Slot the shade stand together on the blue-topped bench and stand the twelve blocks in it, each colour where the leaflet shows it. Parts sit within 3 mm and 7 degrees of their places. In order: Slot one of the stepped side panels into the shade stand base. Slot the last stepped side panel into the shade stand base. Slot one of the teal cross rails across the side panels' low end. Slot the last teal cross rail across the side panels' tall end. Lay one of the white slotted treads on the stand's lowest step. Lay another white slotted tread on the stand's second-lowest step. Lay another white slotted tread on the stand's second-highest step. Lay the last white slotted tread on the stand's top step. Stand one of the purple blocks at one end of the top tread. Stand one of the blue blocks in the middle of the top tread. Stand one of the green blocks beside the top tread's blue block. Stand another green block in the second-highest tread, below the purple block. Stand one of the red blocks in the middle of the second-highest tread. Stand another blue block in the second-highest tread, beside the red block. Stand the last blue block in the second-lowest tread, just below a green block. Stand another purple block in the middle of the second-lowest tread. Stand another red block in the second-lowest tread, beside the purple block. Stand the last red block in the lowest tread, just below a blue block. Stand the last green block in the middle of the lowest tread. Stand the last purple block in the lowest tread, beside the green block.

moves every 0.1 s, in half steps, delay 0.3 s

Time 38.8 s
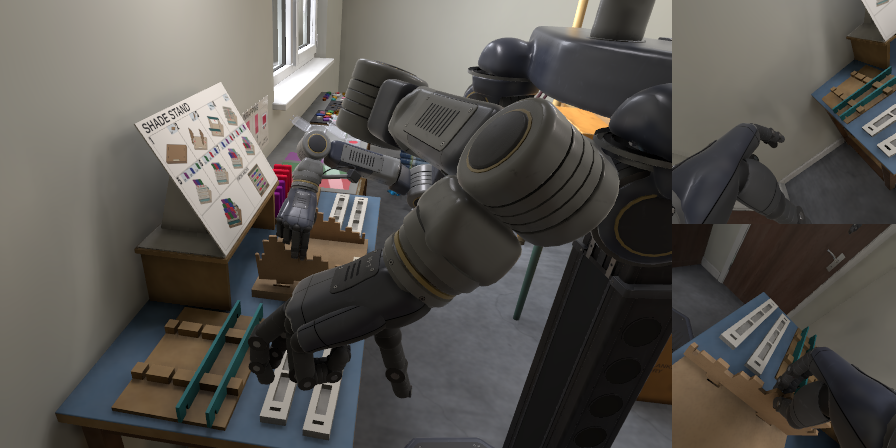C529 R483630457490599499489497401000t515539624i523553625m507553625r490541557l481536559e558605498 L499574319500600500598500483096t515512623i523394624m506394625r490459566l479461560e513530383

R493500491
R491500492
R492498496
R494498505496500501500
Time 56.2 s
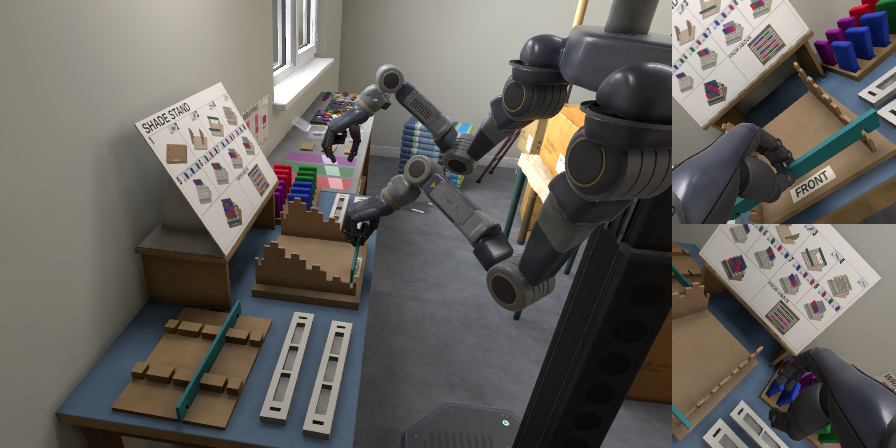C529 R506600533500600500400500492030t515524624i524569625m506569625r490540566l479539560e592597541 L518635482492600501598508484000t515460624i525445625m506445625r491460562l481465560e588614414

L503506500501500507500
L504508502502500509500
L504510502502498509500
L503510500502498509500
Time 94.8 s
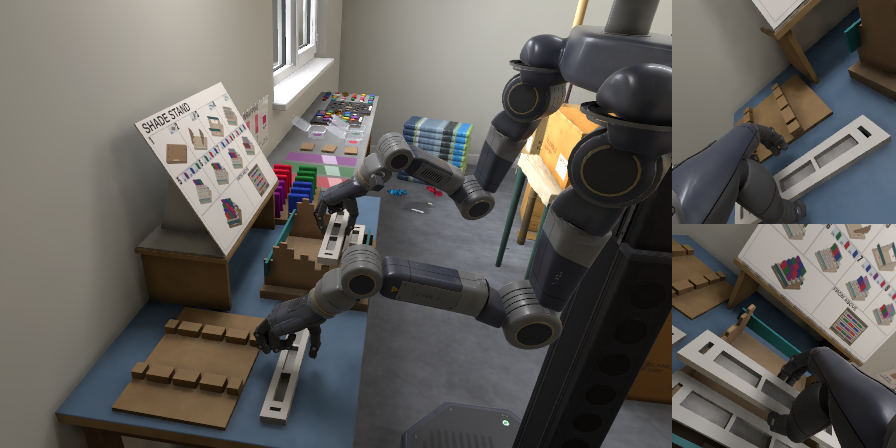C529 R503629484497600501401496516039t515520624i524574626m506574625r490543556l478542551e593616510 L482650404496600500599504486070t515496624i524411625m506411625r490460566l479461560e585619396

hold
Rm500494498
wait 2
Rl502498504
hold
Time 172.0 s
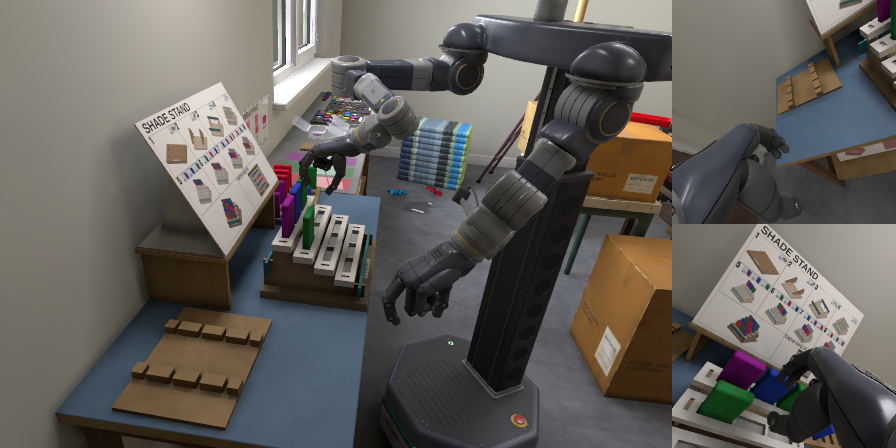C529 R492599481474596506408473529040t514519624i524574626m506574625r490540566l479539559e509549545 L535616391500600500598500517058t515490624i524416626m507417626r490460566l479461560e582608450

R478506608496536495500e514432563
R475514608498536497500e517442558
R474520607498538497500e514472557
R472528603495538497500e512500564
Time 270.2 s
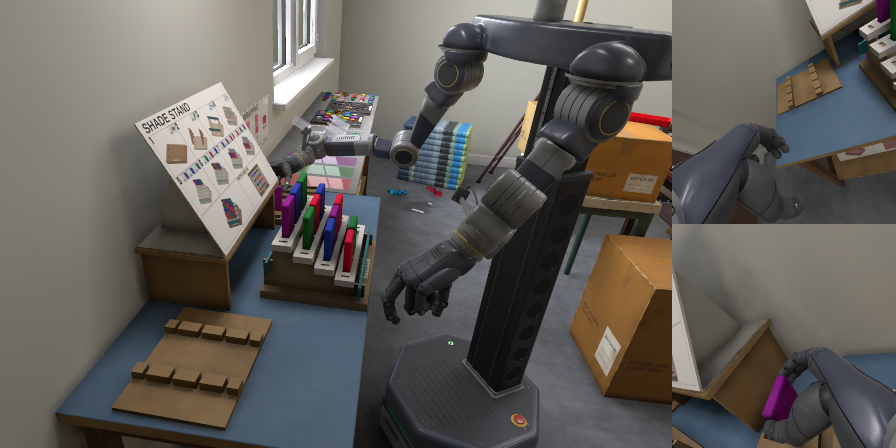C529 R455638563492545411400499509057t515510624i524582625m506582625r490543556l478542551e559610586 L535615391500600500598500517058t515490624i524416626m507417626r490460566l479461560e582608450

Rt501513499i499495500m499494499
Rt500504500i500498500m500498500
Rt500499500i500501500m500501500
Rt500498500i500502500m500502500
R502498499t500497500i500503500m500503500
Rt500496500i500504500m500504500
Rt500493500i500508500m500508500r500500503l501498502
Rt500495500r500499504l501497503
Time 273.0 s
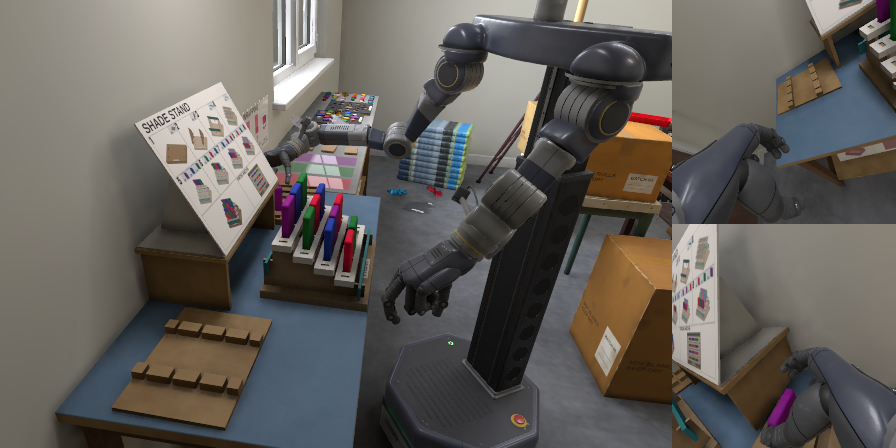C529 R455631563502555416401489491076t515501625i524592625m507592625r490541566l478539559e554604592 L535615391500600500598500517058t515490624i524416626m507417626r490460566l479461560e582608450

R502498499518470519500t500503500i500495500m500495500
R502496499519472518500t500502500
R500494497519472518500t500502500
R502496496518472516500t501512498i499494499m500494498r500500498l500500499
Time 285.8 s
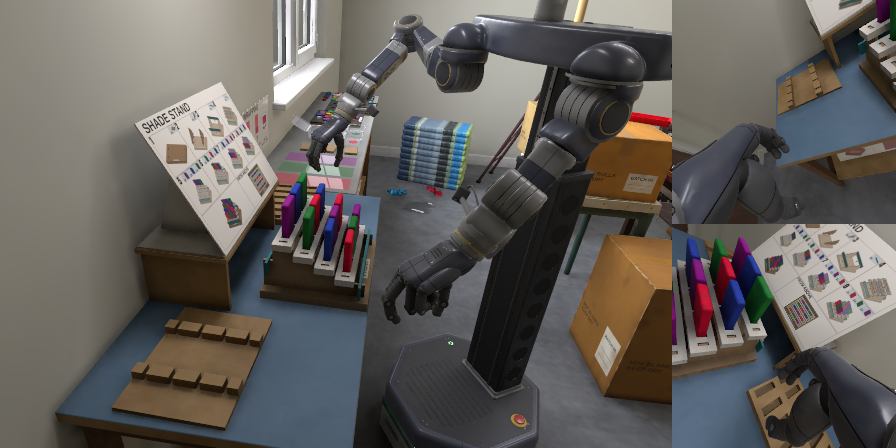C529 R496613551500600500415500447050t515514624i523579625m507579625r490540566l479539560e559528625 L535615391500600500598500517058t515490624i524416626m507417626r490460566l479461560e582608450

hold
hold
hold
R503498498
hold
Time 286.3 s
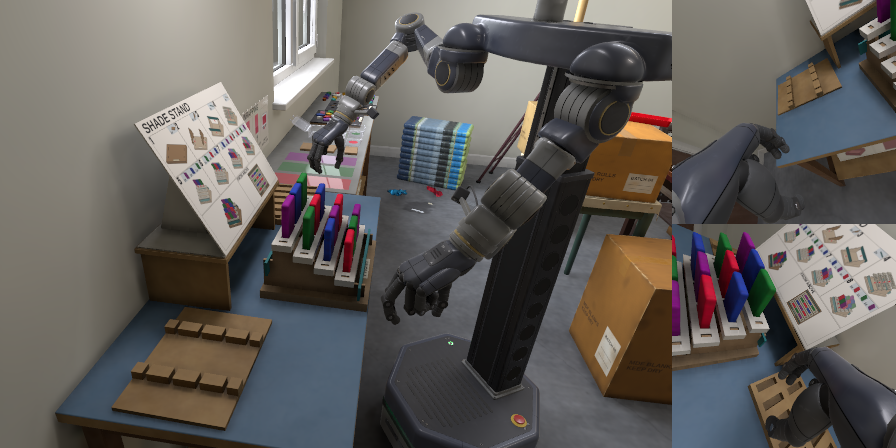C529 R497615554501600500416501445050t515514624i523579625m507579625r490540566l479539560e559527625 L535615391500600500598500517058t515490624i524416626m507417626r490460566l479461560e582608450

hold
hold
hold
hold
hold
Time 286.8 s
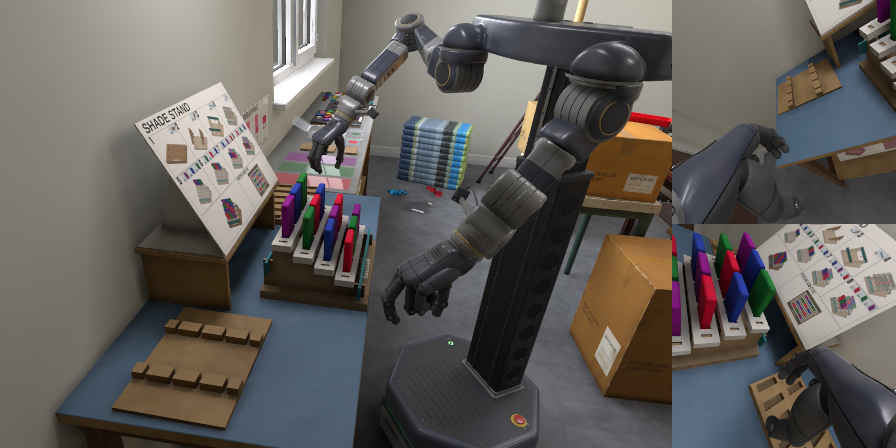C529 R497615554501600500416501445050t515514624i523579625m507579625r490540566l479539560e559527625 L535615391500600500598500517058t515490624i524416626m507417626r490460566l479461560e582608450

hold
hold
hold
hold
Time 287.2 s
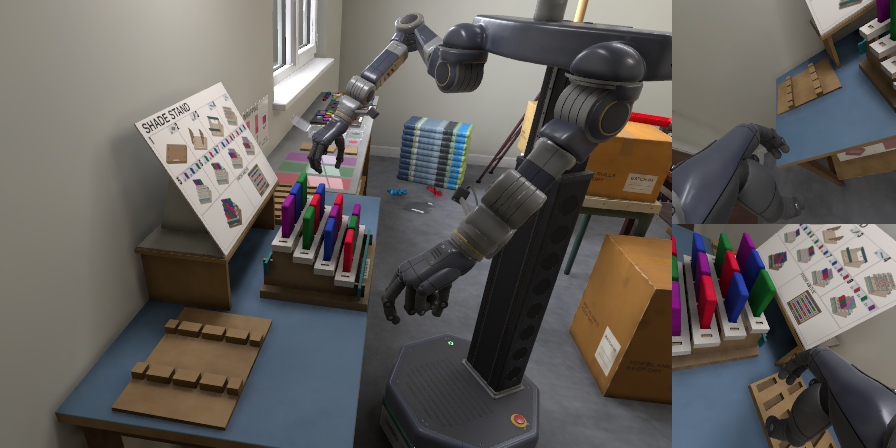C529 R497615554501600500416501445050t515514624i523579625m507579625r490540566l479539560e559527625 L535615391500600500598500517058t515490624i524416626m507417626r490460566l479461560e582608450

hold
hold
hold
hold
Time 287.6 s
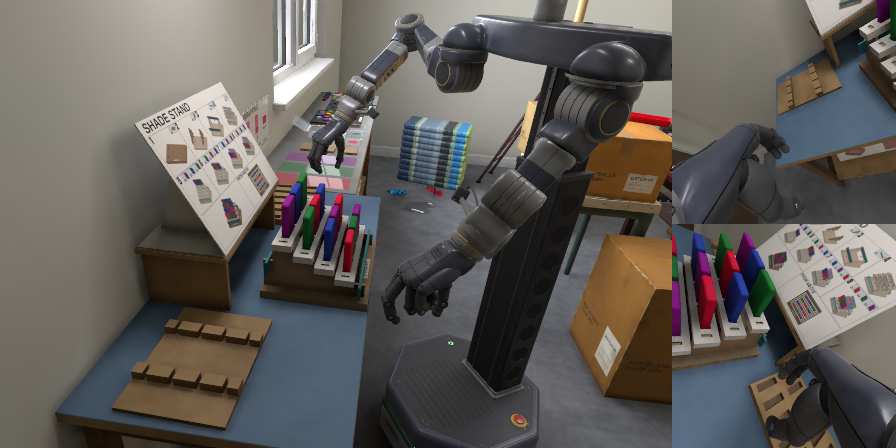C529 R497615554501600500416501445050t515514624i523579625m507579625r490540566l479539560e559527625 L535615391500600500598500517058t515490624i524416626m507417626r490460566l479461560e582608450

done
